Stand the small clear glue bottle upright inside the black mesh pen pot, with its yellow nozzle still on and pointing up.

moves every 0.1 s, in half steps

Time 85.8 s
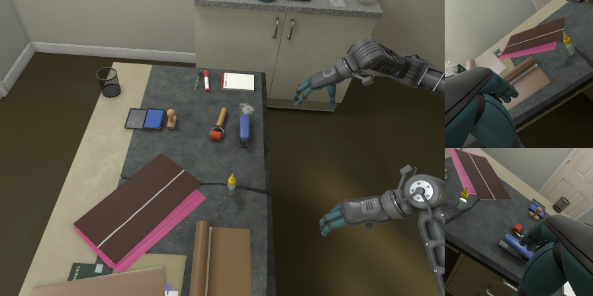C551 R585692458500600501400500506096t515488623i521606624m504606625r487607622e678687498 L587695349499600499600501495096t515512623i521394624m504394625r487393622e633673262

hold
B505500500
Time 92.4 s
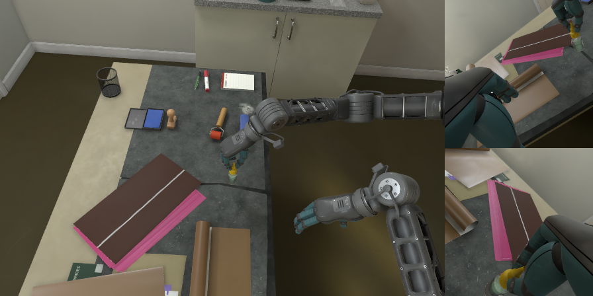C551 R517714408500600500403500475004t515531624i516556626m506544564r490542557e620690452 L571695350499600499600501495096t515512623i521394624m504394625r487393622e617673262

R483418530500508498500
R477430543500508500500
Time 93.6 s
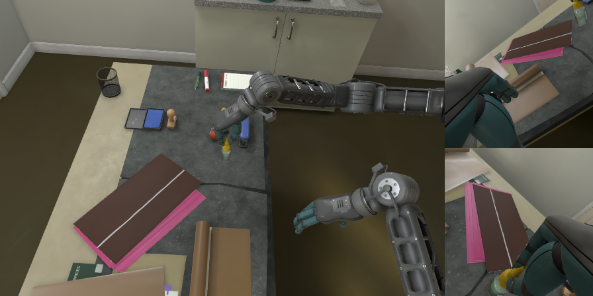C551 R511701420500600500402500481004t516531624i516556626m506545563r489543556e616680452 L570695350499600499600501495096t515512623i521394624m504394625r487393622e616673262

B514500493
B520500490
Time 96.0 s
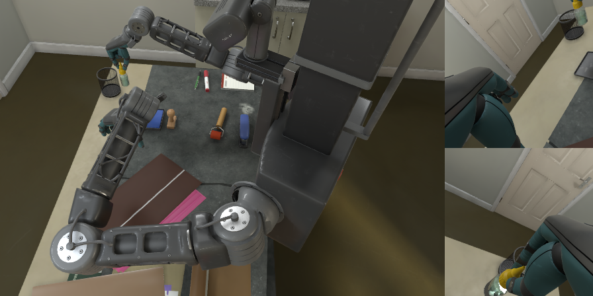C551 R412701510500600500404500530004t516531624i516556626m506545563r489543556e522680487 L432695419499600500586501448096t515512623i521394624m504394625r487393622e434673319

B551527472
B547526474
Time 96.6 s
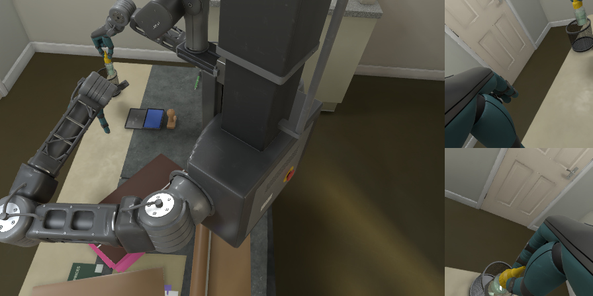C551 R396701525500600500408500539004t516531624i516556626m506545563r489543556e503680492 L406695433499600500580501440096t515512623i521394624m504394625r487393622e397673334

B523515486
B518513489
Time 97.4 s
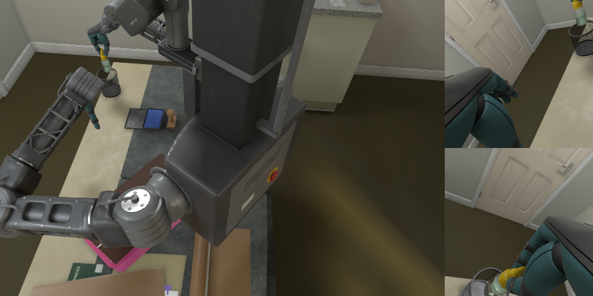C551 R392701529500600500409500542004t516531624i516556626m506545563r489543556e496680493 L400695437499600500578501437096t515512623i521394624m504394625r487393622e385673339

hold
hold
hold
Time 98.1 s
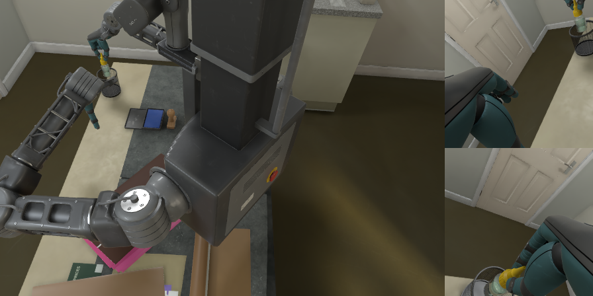C551 R390710530500600499409500542004t516531624i516556626m506545563r489543556e495683491 L399695437499600500578501437096t515512623i521394624m504394625r487393622e385673339

R498586502
R498578500
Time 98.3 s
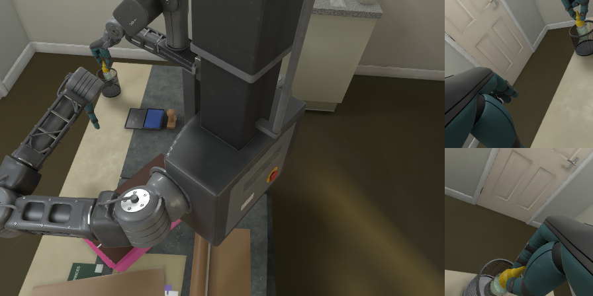C551 R390719530500600500409500542004t516531624i516556626m506545563r489543556e496687490 L399695437499600500578501437096t515512623i521394624m504394625r487393622e385673339

R498558500
R500540500
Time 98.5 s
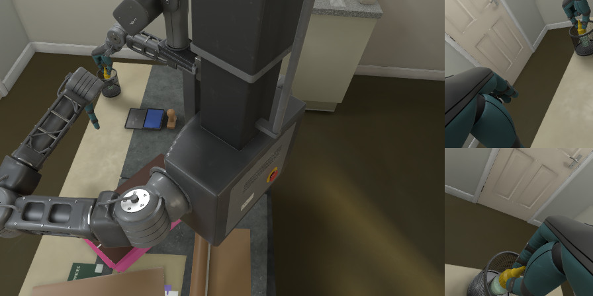C551 R390726530500600499409500542004t516531624i516556626m506545563r489543556e496689489 L399695437499600500578501437096t515512623i521394624m504394625r487393622e385673339

R500526500
R500518500
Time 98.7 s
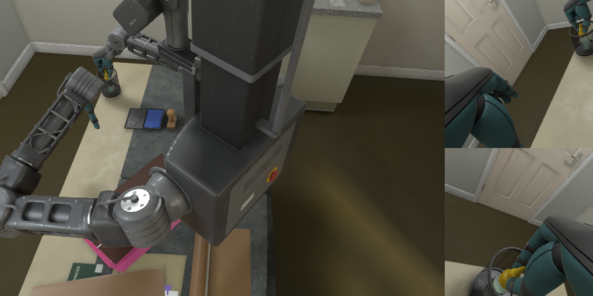C551 R390729530500600500409500542004t516531624i516556626m506545563r489543556e496690489 L399695437499600500578501437096t515512623i521394624m504394625r487393622e385673339

hold
hold
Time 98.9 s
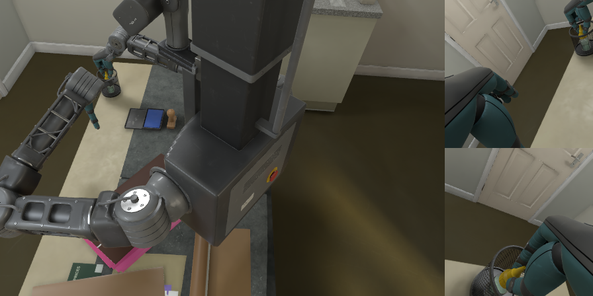C551 R390730530500600500409500542004t516531624i516556626m506545563r489543556e496691488 L399695437499600500578501437096t515512623i521394624m504394625r487393622e385673339

hold
hold
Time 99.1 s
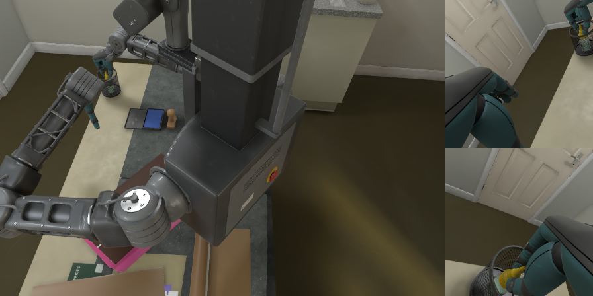C551 R390730530500600500409500542004t516531624i516556626m506545563r489543556e496691488 L399695437499600500578501437096t515512623i521394624m504394625r487393622e385673339

Rt501510497i502489496
R500498500t500503499i500496499
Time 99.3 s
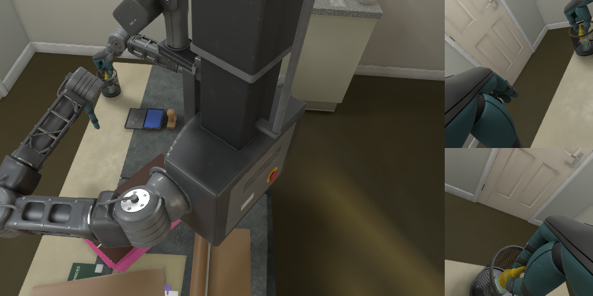C551 R390730530500600500409500542004t516531624i516556626m506545563r489543556e496691488 L399695437499600500578501437096t515512623i521394624m504394625r487393622e385673339

R500496500t500499500i500501500
R500494500t500497500i499503500
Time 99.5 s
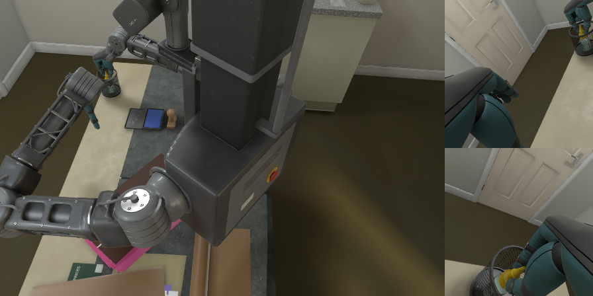C551 R390730530500600500409500542006t516530624i516557626m506545563r489543556e496691489 L399695437499600500578501437096t515512623i521394624m504394625r487393622e385673339

R500484500t500496500i499505500
R500472500
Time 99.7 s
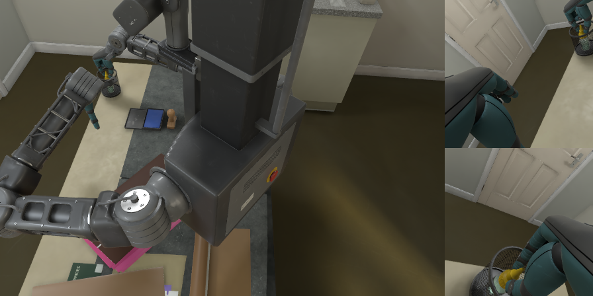C551 R390728530500600500409500542009t516528624i516559626m506545563r489543556e496690489 L399695437499600500578501437096t515512623i521394624m504394625r487393622e385673339

R500450502t501500500i499506500m500500502r500499501
R500428500t500503500i500504499r500499505
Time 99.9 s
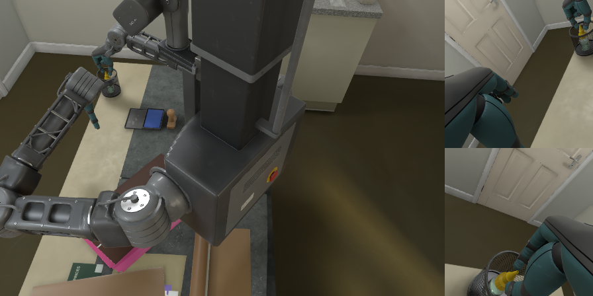C551 R390724530500600500409500542012t516526624i515562626m506545563r489543556e496689489 L399695437499600500578501437096t515512623i521394624m504394625r487393622e385673339

R500412500i500502499m500499507
R500408500m500497506r501499506
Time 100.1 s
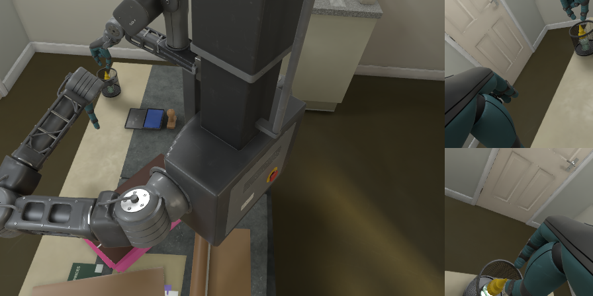C551 R390714530500600500409500542011t516529624i515564625m506544566r489542560e495685490 L399695437499600500578501437096t515512623i521394624m504394625r487393622e385673339

R500426500m500499506r501499505
R500450498m500500505
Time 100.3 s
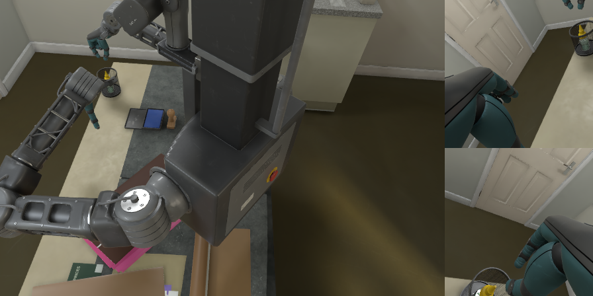C551 R390706530500600500409500542009t516529624i515564625m506543570r490541564e494681491 L399695437499600500578501437096t515512623i521394624m504394625r487393622e385673339

R500476500r500499502
R500492500
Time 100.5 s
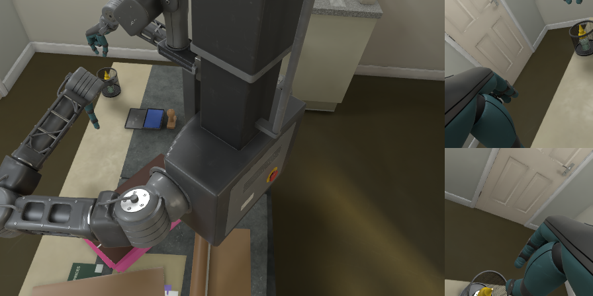C551 R390703530500600500409500542009t516529624i515564625m506543573r490540565e494680491 L399695437499600500578501437096t515512623i521394624m504394625r487393622e385673339

R500500500r500500501
Re505494505
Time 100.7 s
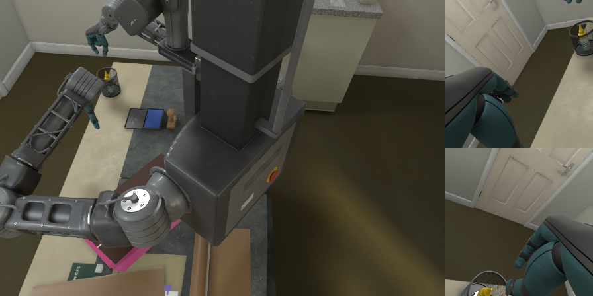C551 R390702530500600500409500542009t516529624i515564625m506543574r490540566e494680491 L399695437499600500578501437096t515512623i521394624m504394625r487393622e385673339

hold
hold
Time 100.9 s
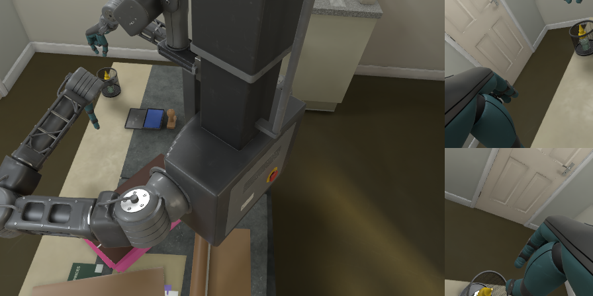C551 R390703530500600500409500542009t516529624i515564625m506543574r490540566e494679492 L399695437499600500578501437096t515512623i521394624m504394625r487393622e385673339

hold
hold
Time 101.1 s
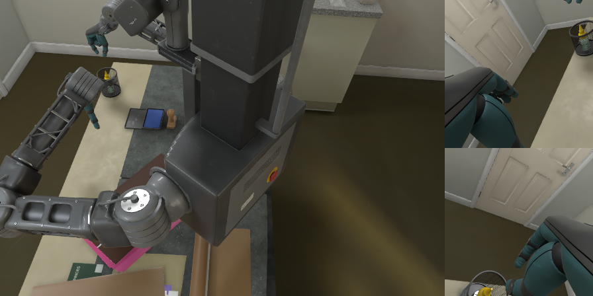C551 R390703530500600500409500542009t516529624i515564625m506543574r490540566e494679492 L399695437499600500578501437096t515512623i521394624m504394625r487393622e385673339

hold
hold
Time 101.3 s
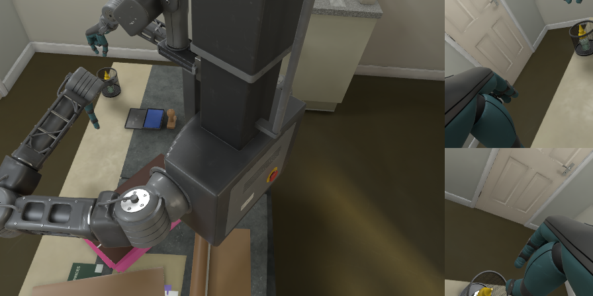C551 R390703530500600500409500542009t516529624i515564625m506543574r490540566e494679492 L399695437499600500578501437096t515512623i521394624m504394625r487393622e385673339

hold
hold
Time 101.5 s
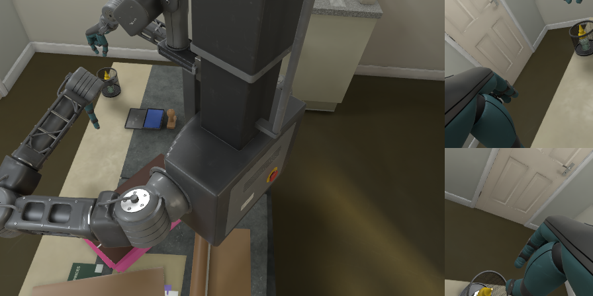C551 R390703530500600500409500542009t516529624i515564625m506543574r490540566e494679492 L399695437499600500578501437096t515512623i521394624m504394625r487393622e385673339

hold
hold
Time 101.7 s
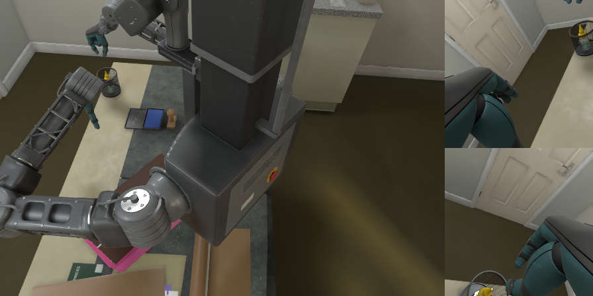C551 R390703530500600500409500542009t516529624i515564625m506543574r490540566e494679492 L399695437499600500578501437096t515512623i521394624m504394625r487393622e385673339

done
